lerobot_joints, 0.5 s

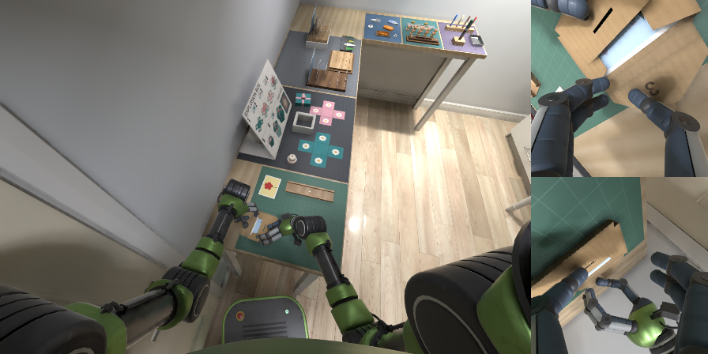R joints -10 -14 93 17 -48 -119, 407 -33 53, 3 78 -62, -70 46 55, 74, tips 0 -47 145, 12 44 147, -12 44 147. L joints -22 10 71 -11 -91 -47, 498 26 24, 15 -41 -90, -31 85 -43, 22, tips 0 19 145, 12 -20 147, -12 -20 147. Torso joints 816. Base. Camera 100 -6 956, 53 -4 -85, -8 -100 0
{"right_j1.pos": -9.6, "right_j2.pos": -14.0, "right_j3.pos": 93.0, "right_j4.pos": 17.3, "right_j5.pos": -48.5, "right_j6.pos": -119.2, "right_grip.pos": 59, "right_thumb_x.pos": 0.0, "right_thumb_y.pos": -46.8, "right_thumb_z.pos": 145.3, "right_index_x.pos": 11.5, "right_index_y.pos": 44.2, "right_index_z.pos": 146.7, "right_middle_x.pos": -11.5, "right_middle_y.pos": 44.3, "right_middle_z.pos": 146.6, "left_j1.pos": -22.0, "left_j2.pos": 10.2, "left_j3.pos": 71.4, "left_j4.pos": -10.6, "left_j5.pos": -91.2, "left_j6.pos": -47.1, "left_grip.pos": 17, "left_thumb_x.pos": 0.0, "left_thumb_y.pos": 19.0, "left_thumb_z.pos": 144.7, "left_index_x.pos": 11.5, "left_index_y.pos": -19.7, "left_index_z.pos": 146.6, "left_middle_x.pos": -11.5, "left_middle_y.pos": -19.7, "left_middle_z.pos": 146.6, "t1.pos": 815.8, "forward.pos": 0.0, "left.pos": 0.0, "turn_left.pos": 0.0}

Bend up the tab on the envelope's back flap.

{"right_j1.pos": -6.6, "right_j2.pos": -9.2, "right_j3.pos": 90.4, "right_j4.pos": 17.2, "right_j5.pos": -67.4, "right_j6.pos": -87.7, "right_grip.pos": 58, "right_thumb_x.pos": 0.0, "right_thumb_y.pos": -45.4, "right_thumb_z.pos": 145.4, "right_index_x.pos": 11.5, "right_index_y.pos": 44.8, "right_index_z.pos": 146.7, "right_middle_x.pos": -11.5, "right_middle_y.pos": 44.8, "right_middle_z.pos": 146.6, "left_j1.pos": -21.9, "left_j2.pos": 10.4, "left_j3.pos": 70.4, "left_j4.pos": -10.4, "left_j5.pos": -90.3, "left_j6.pos": -47.1, "left_grip.pos": 24, "left_thumb_x.pos": 0.0, "left_thumb_y.pos": 28.1, "left_thumb_z.pos": 147.5, "left_index_x.pos": 11.5, "left_index_y.pos": -19.1, "left_index_z.pos": 146.9, "left_middle_x.pos": -11.5, "left_middle_y.pos": -19.1, "left_middle_z.pos": 146.9, "t1.pos": 815.4, "forward.pos": 0.1, "left.pos": 0.0, "turn_left.pos": 0.0}
